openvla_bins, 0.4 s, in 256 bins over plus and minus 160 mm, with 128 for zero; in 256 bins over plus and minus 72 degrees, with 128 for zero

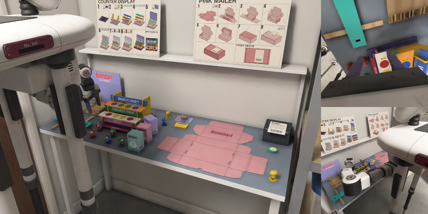R -368 2 1535, 11 83 54, 44 -53 72, 68. Base. Camera 737, -4 -91 -41

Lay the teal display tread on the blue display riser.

60 147 143 128 128 128 158 128 128 128
